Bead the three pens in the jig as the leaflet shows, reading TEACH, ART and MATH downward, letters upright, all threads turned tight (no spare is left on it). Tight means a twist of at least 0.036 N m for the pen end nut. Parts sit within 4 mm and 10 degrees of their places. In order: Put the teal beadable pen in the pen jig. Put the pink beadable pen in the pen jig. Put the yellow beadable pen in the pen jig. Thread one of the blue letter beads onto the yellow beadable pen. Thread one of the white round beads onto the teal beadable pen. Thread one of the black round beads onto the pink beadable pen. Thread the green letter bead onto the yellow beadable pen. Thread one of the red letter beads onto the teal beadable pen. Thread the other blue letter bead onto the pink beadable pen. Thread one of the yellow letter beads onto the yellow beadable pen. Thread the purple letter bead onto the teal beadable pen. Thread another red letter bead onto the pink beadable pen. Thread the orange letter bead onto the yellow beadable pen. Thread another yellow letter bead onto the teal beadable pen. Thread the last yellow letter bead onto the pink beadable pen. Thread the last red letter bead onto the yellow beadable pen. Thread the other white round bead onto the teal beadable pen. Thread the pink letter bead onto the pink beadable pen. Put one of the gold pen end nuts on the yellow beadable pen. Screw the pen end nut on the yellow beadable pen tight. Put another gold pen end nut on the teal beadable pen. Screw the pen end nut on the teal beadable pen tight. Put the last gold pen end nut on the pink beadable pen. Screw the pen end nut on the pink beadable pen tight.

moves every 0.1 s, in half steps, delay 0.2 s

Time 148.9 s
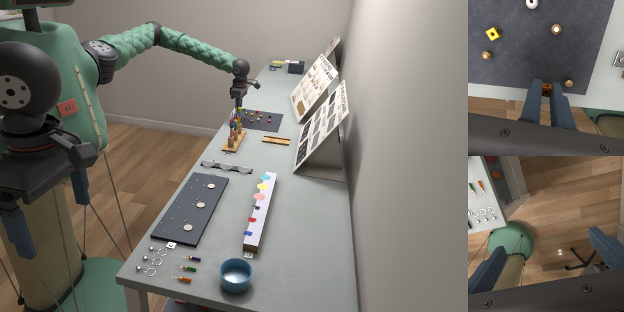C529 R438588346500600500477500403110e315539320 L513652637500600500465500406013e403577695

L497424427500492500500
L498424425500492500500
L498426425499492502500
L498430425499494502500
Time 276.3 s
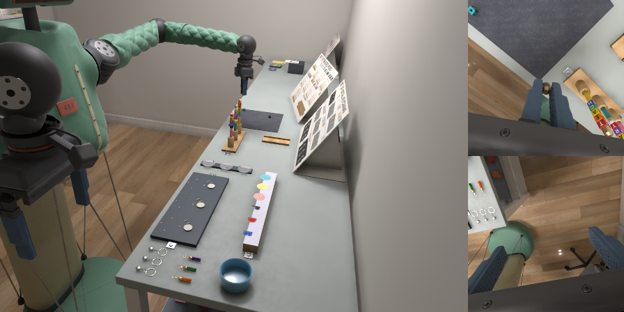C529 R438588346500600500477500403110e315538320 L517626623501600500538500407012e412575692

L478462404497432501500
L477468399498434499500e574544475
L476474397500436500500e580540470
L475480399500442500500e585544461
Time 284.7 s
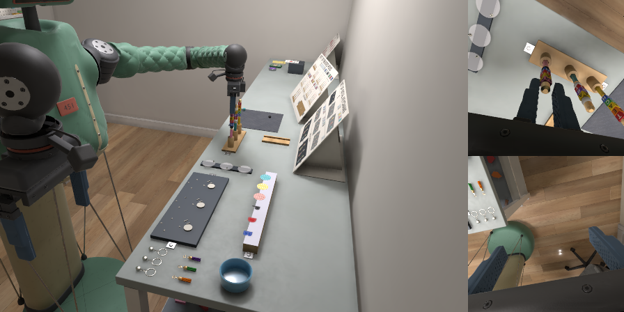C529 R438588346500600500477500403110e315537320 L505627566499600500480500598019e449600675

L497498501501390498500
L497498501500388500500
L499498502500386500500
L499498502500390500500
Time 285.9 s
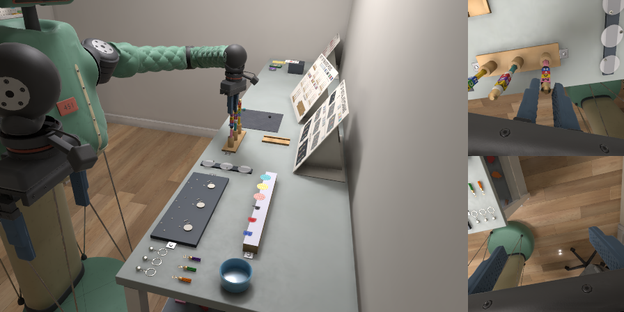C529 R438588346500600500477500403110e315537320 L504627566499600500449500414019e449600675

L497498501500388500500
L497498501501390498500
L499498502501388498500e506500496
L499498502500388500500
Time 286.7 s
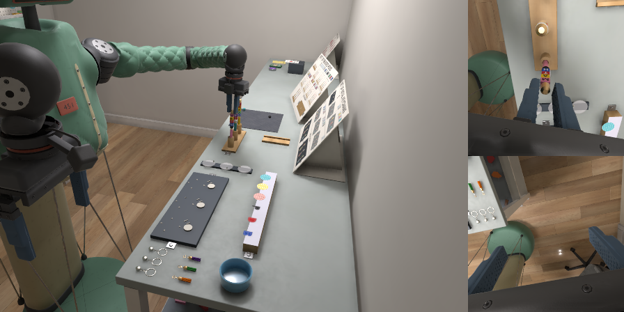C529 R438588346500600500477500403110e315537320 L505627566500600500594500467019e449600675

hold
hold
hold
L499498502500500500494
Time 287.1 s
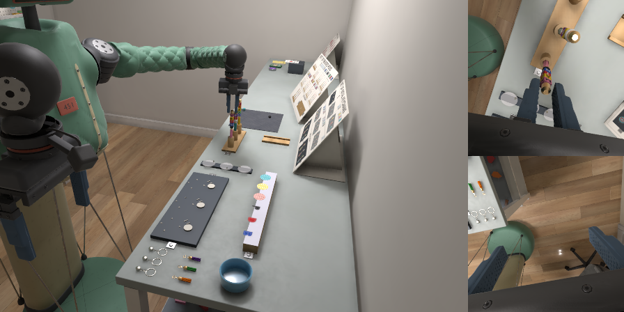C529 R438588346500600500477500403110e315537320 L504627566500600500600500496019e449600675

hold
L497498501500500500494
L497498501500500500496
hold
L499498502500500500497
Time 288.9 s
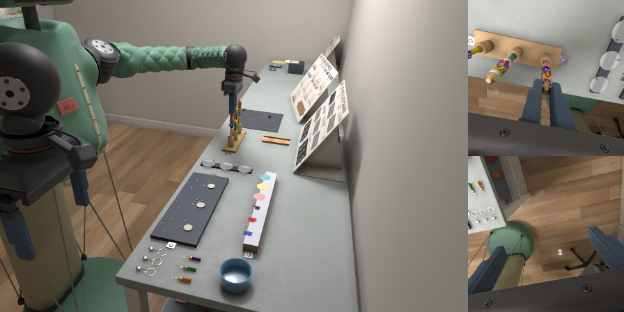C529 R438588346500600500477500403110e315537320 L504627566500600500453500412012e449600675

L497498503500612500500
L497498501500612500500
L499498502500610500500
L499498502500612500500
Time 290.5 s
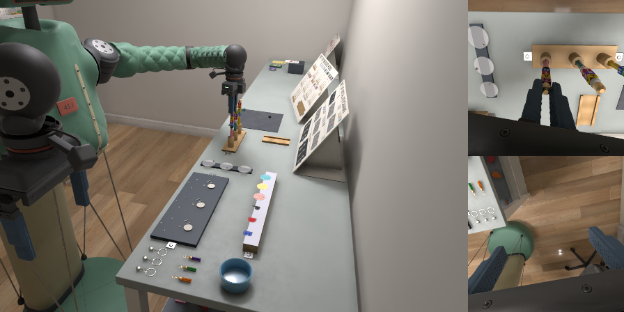C529 R438588346500600500477500403110e315537320 L505627566500600500561500579012e449600675

hold
L499498502500474500500e505500498
L499498502500430500500
L497498501500400500500
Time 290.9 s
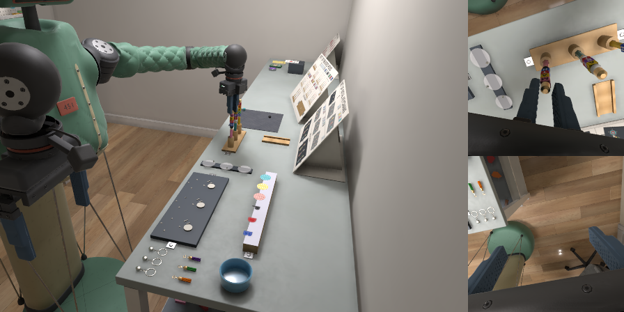C529 R438588346500600500477500403110e315537320 L504627566500600500569500572019e449600675

L497498501500390500500
L497498501500390500500
L497498501500388500500e505500498
L499498502500388500500
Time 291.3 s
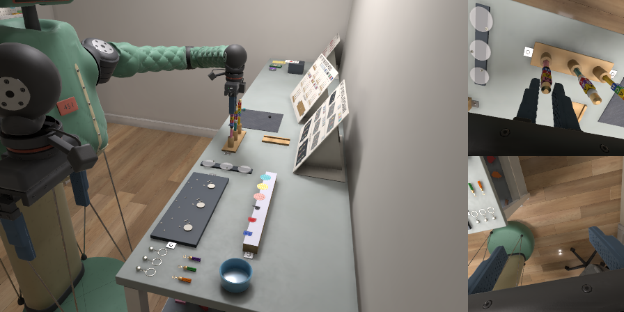C529 R438588346500600500477500403110e315537320 L505627566500600500501500600019e449600675

L499496502500390500500
L497496501500390500500
L497498501500392500500
L497498503500388500500
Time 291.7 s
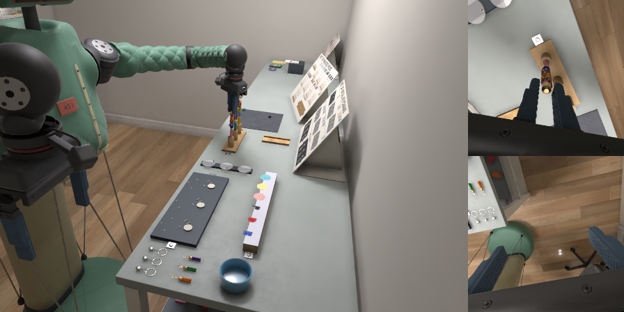C529 R438588346500600500477500403110e315537320 L505627566499600500433500574019e449600675

L497498503500390500500
L497498501501388498500e506500496
L499498502501390498500
L499498502500390500500
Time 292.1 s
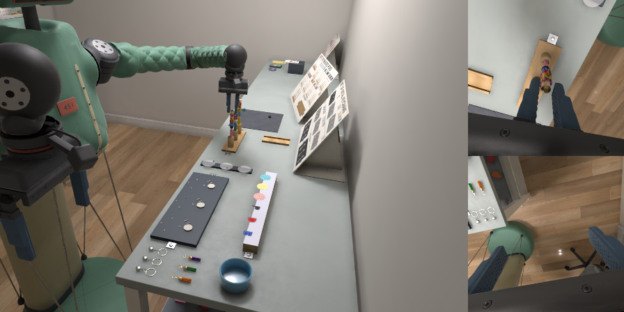C529 R438588346500600500477500403110e315537320 L504627566499600500400499501019e449600675

L499498502500390500500
L497498501500388500500
L497498501500390500500
L497498501500390500500e505500498
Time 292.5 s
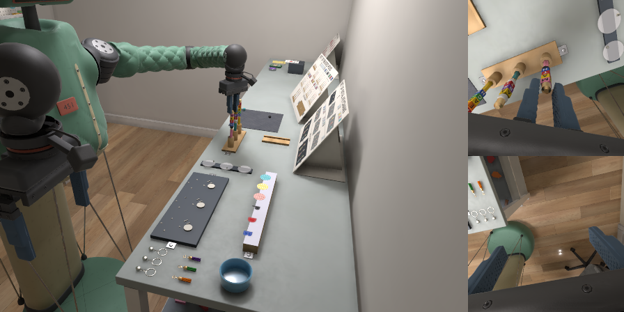C529 R438588346500600500477500403110e315537320 L505627566500600500441500419019e449600675

L499498502500388500500
L499498502500388500500
L497498501500390500500
L497498501500390500500
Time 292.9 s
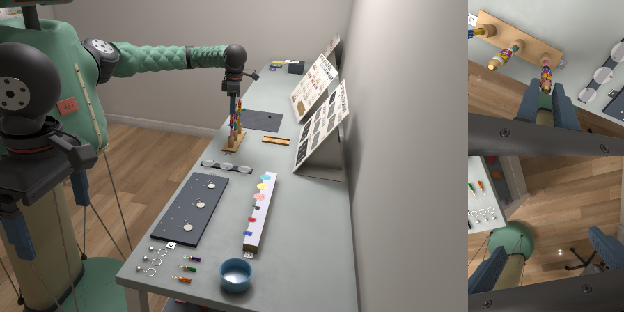C529 R438588346500600500477500403110e315537320 L505627566500600500509500400019e449600675

L497498501500390500500
L499498502500390500500
L499498502500388500500e505500498
L497498501500414500500
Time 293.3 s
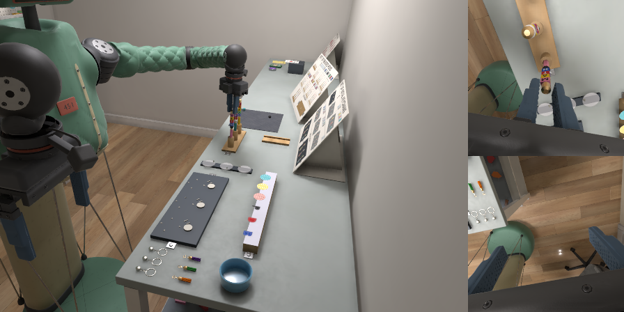C529 R438588346500600500477500403110e315537320 L504627566500600500580500440019e449600675

L497496501500460500500
hold
hold
hold
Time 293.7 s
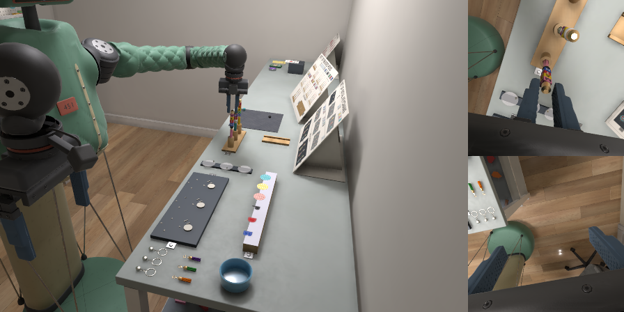C529 R438588346500600500477500403110e315537320 L505627566500600500600500496019e449600675

L497498501500500500494
hold
hold
L499498502500500500496
hold
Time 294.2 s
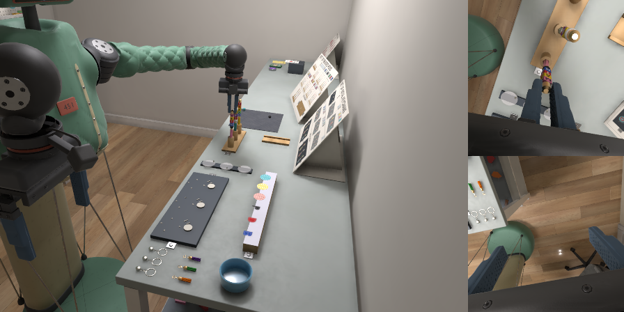C529 R438588346500600500477500403110e315537320 L504627566500600500600500496013e449600675

L497498501500500500496
L497498503500526500500
L499498504500570500500
L499498502500600500500
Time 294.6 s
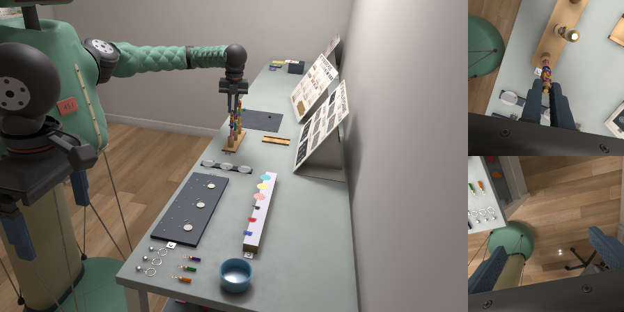C529 R438588346500600500477500403110e315537320 L504627566500600500600500494012e449600675

L497498501500610500500
L497498501500610500500
L497498501500612500500
L499498502498612499500
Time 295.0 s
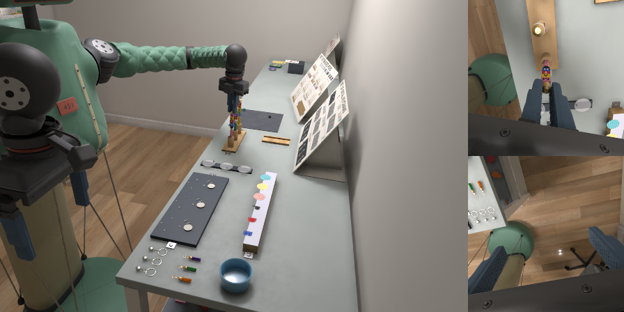C529 R438588346500600500477500403110e315537320 L504627566499600500570501429012e449600675

L499498502498610499500e502498501
L497498501500610500500
L497498501500612500500
L499498502500610500500
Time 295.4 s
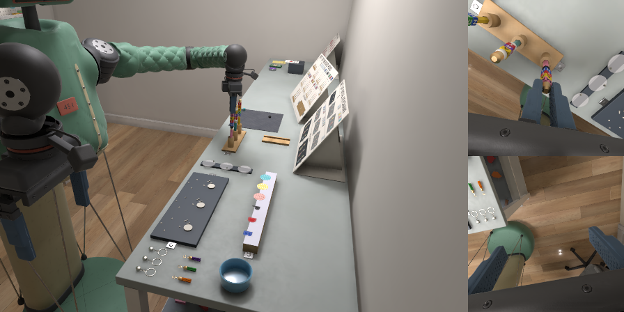C529 R438588346500600500477500403110e315537320 L505627566499600500504500400012e449600675

L499498502498612499500
L497498501498610499500
L497498503500612500500
L499498502500612500500e508498494
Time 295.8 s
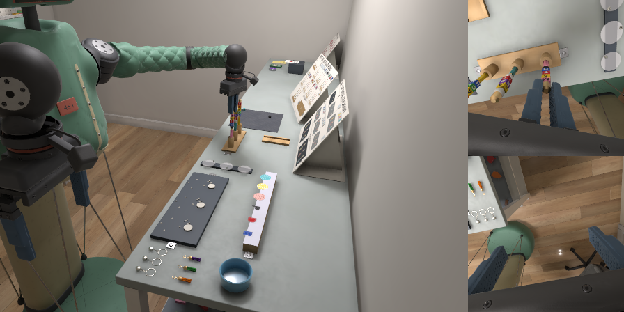C529 R438588346500600500477500403110e315537320 L505627566500600500422500438012e449600675

L499498502500612500500
L497498501500610500500
L497498501498610499500
L499498502498610499500
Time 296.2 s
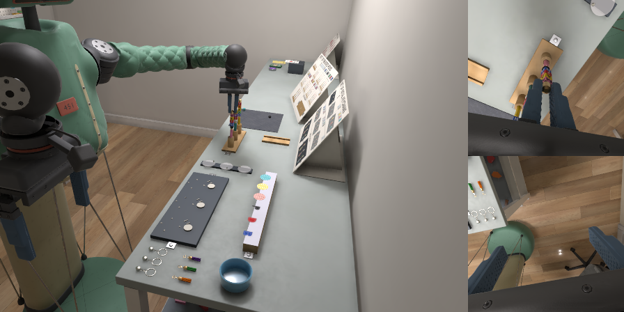C529 R438588346500600500477500403110e315537320 L505627566500600500400499506012e449599675

L499498502500612500500
L497498501500608500500
L497498501500610500500
L499498502500610500500
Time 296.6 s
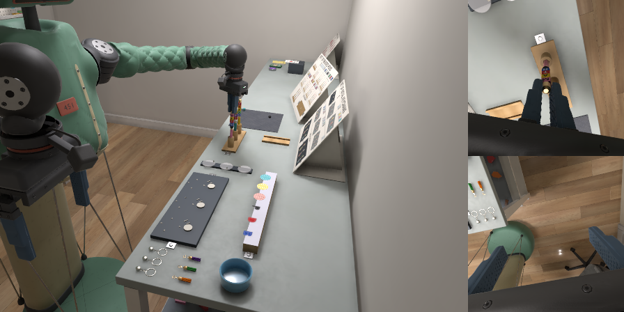C529 R438588346500600500477500403110e315537320 L505627566500600500446500584012e449600675

L499498502500612500500e505498498
L497498501500610500500
L497498501500612500500
L499498502500588500510
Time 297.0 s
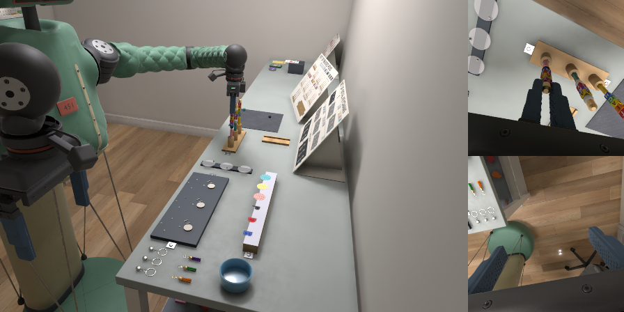C529 R438588346500600500477500403110e315537320 L505627566500600500526500597012e449599675

L499498502500542500507
hold
hold
L497498503500476500500
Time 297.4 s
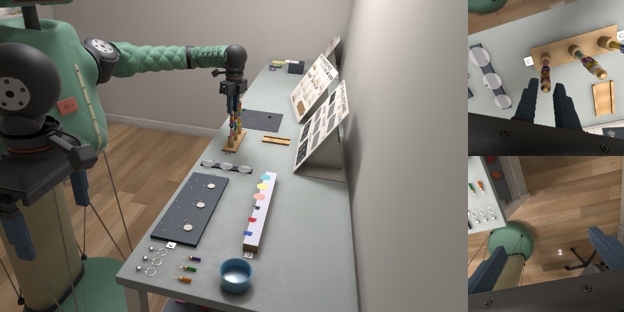C529 R438588346500600500477500403110e315537320 L505627566500600500569500572019e449600675

L497498503500432500500
L497498501500400500500
L499498502500388500500
L499498502500388500500
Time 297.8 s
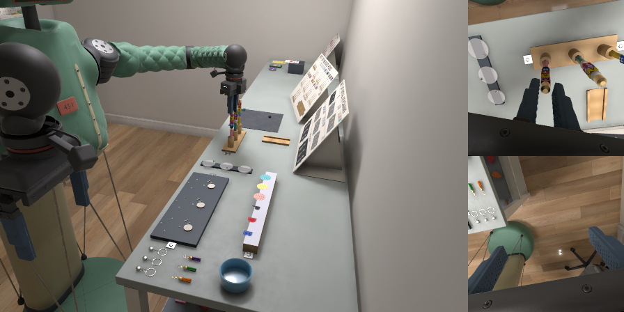C529 R438588346500600500477500403110e315537320 L504627566499600500542500591019e449600675

L497498501501388498500e505498498
L497498501501388498500
L497496501500390500500
L497498501500388500500
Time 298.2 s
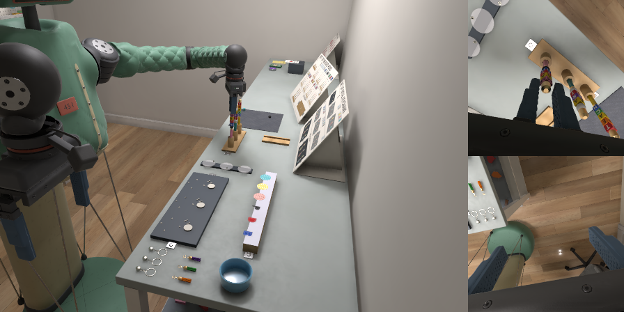C529 R438588346500600500477500403110e315537320 L505627566500600500470499595019e449600675

L499498502500388500500
L499498502500390500500
L497498501501392498500
L497498501501388498500
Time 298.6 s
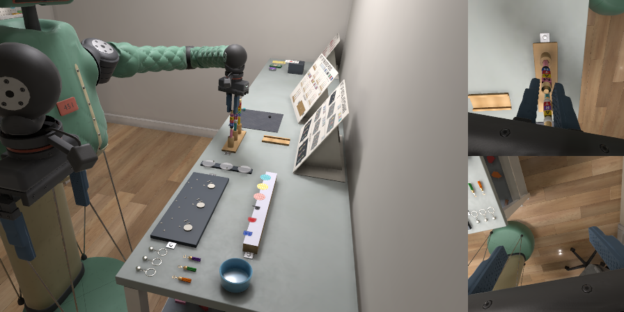C529 R438588346500600500477500403110e315537320 L505627566499600500405499532019e449600675

L497498501500390500500e505498498
L499498502500388500500
L499498502500390500500
L497498501500390500500
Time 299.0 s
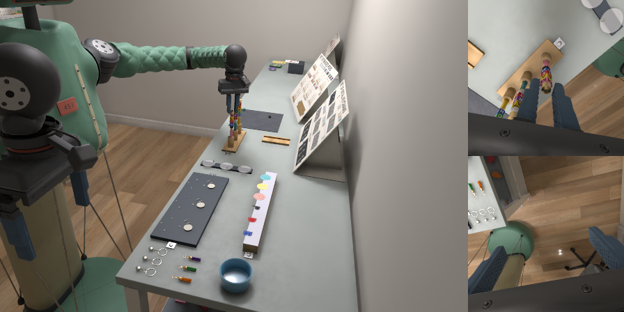C529 R438588346500600500477500403110e315537320 L504627566499600500408500460019e449600675

L497498501501390498500
L497498501501414498500
L497498501500458500500
hold
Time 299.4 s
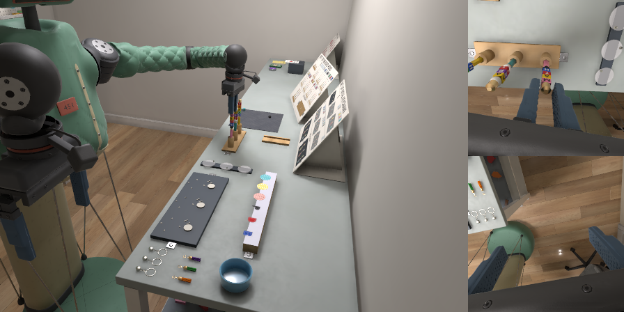C529 R438588346500600500477500403110e315537320 L505627566500600500468500405019e449600675

hold
L499498502500502500494
hold
hold
hold
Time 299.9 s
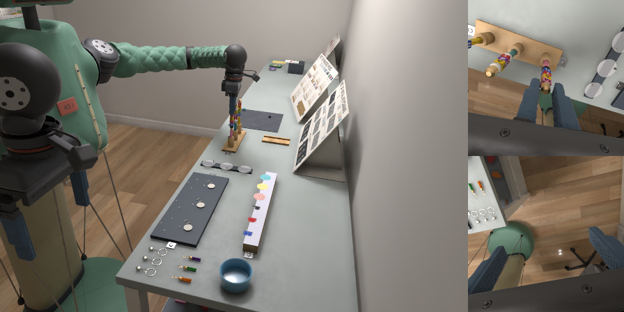C529 R438588346500600500477500403110e315537320 L505627566499600500486500401019e449600675

L497498501500500500496
hold
L497498501500506500496
L497498503498544499500
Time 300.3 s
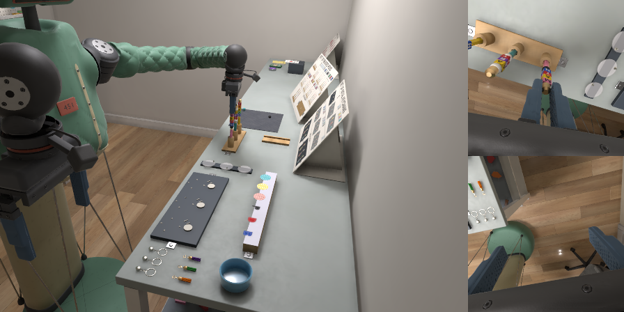C529 R438588346500600500477500403110e315537320 L505627566499600500485500401012e449600675

L499498504498584499500
L499498502500602500500
L497498501500602500500
L497498501500604500500e505498498
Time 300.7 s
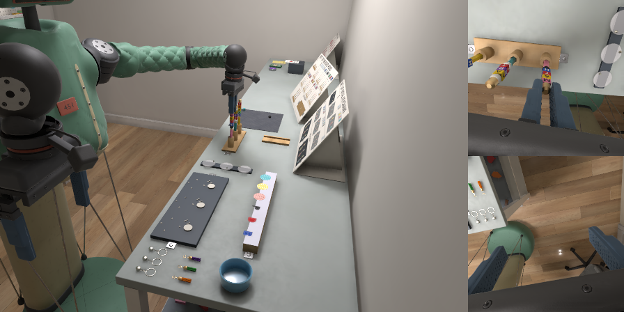C529 R438588346500600500477500403110e315537320 L505627566500600500446500416012e449600675

L499498502500606500500
L499498502500604500500
L497498501500606500500
L497498501500604500500
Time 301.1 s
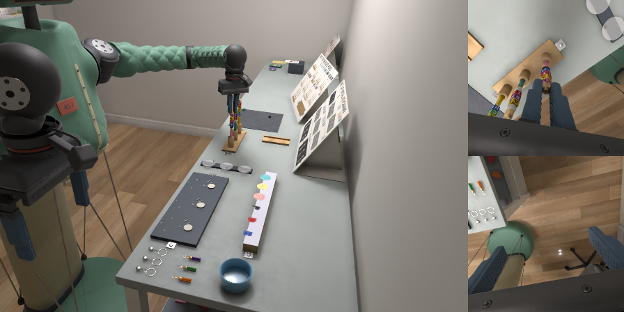C529 R438588346500600500477500403110e315537320 L505627566500600500402500479012e449600675

L499498504500606500500
L499498504500606500500
L497498501500604500500
L497496501500606500500
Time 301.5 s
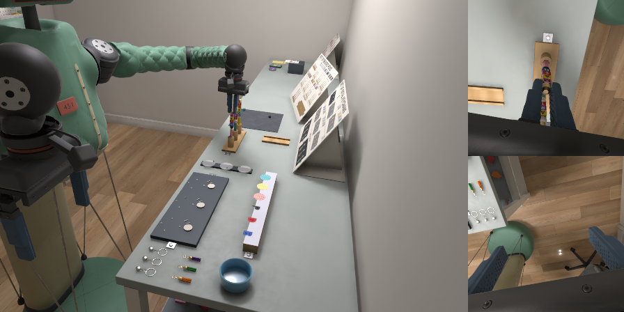C529 R438588346500600500477500403110e315537320 L505627566500600500416500555012e449600675

L499496502499604502500e508498496
L499498502499606502500
L499498502500602500500
L497498501498588499500
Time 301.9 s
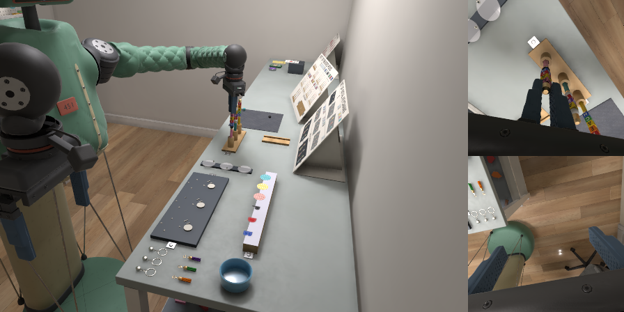C529 R438588346500600500477500403110e315538320 L505627566499600500481500598012e449599675

L497498501498574499500
L499498502500558500500
L499498502500542500500
L497498501500522500500
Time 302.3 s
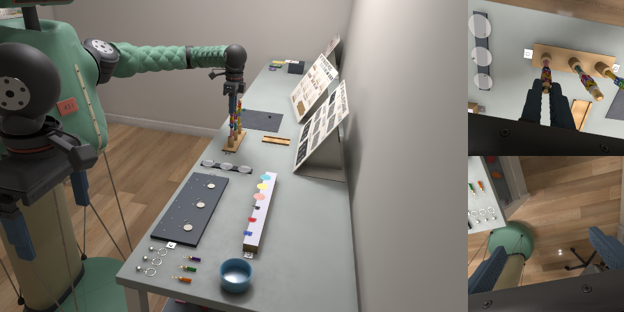C529 R438588346500600500477500403110e315537320 L504627566500600500537500593012e449600675

hold
hold
L499498502500484500500
L499498502500470500500
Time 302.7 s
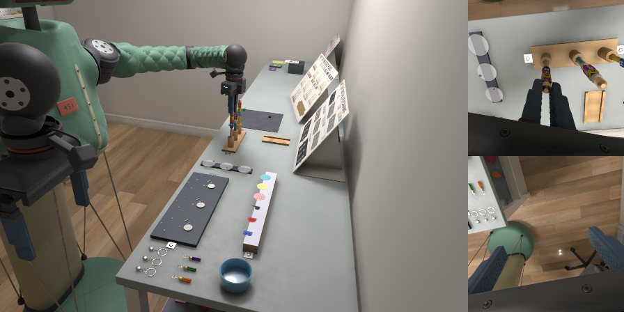C529 R438588346500600500477500403110e315537320 L504627566499600500554500584012e449600675

L497498501500464500500
L497498501501464498500
L497496501500478500500
hold
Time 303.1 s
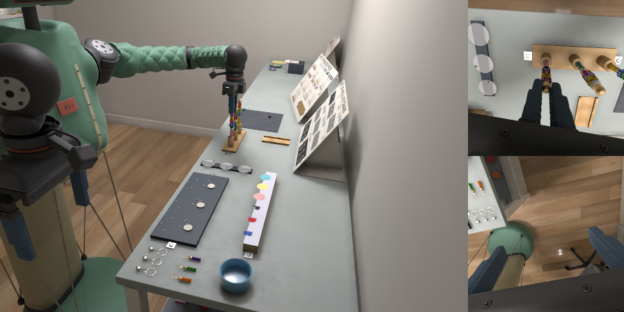C529 R438588346500600500477500403110e315537320 L505627566499600500538500592012e449600675

L499498502
hold
hold
L497498503501500498510
hold
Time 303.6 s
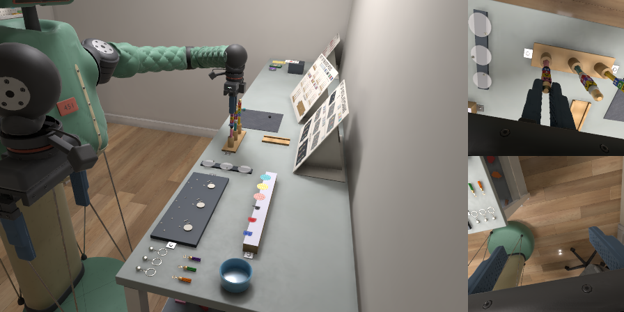C529 R438588346500600500477500403110e315537320 L505627566499600500529500596012e449600675

hold
hold
L499494502
L497478501
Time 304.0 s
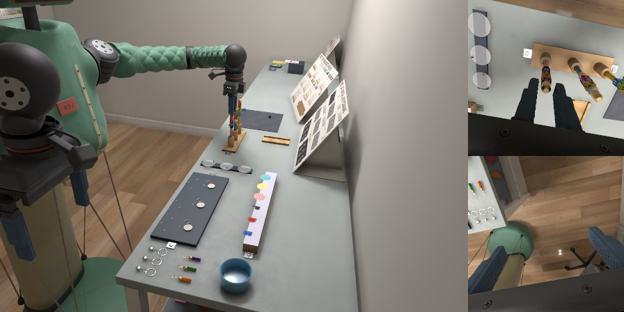C529 R438588346500600500477500403110e315537320 L504627566500600501529500596022e449600675

L492456504
L475436512
L455426521
L440424528
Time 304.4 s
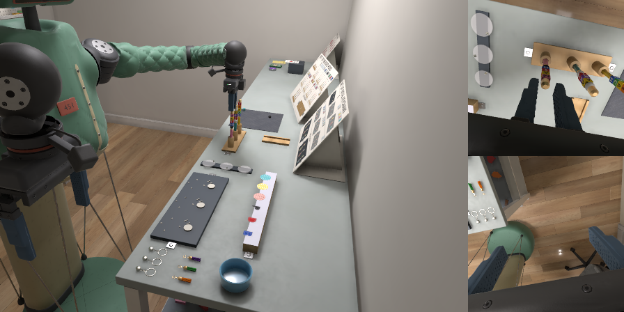C529 R439588346500600500477500403110e315537320 L504622566500600501529500596022e449599675

L435430529e466460524
L447444524
L467462516499500502500
L484480509
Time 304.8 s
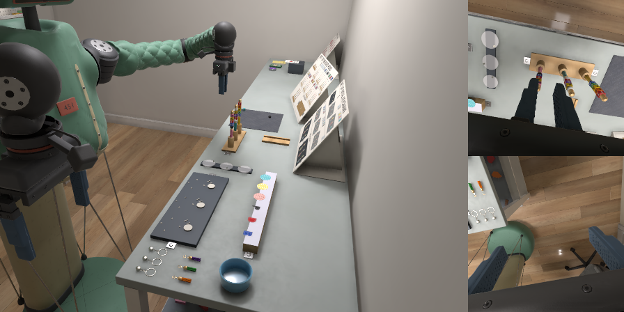C529 R438588346500600500477500403110e315537320 L493607571501600500529499596022e443591680

hold
hold
hold
hold
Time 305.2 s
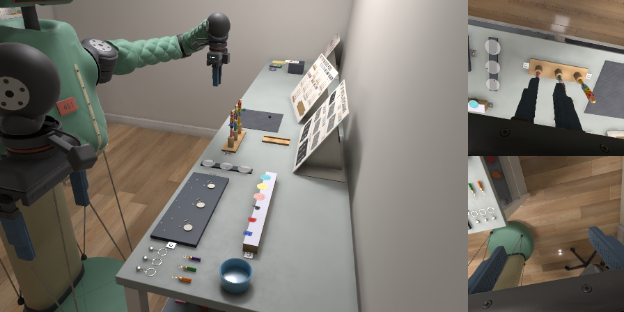C529 R439588346500600500477500403110e315537320 L489602573500600500529500596022e440588682

hold
hold
hold
hold
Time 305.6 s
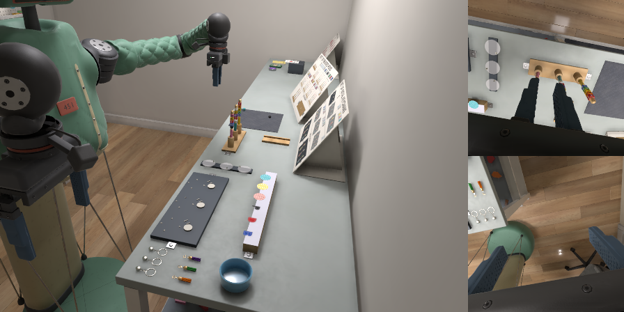C529 R438588346500600500477500403110e315537320 L488602573500600500529500596022e440588682

hold
L497498501
hold
hold
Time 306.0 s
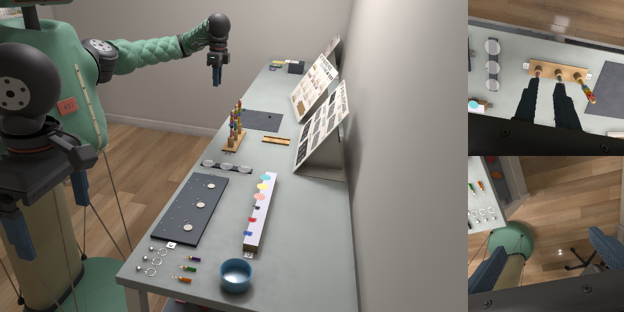C529 R438588346500600500477500403110e315537320 L488602573500600500529500596022e440588682

hold
hold
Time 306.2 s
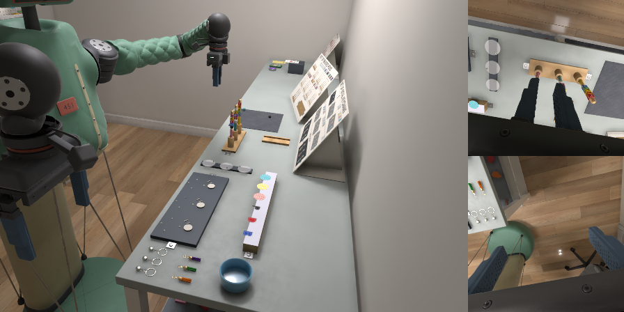C529 R438588346500600500477500403110e315537320 L488602573500600500529500596022e440588682

hold
hold
L497498501
done
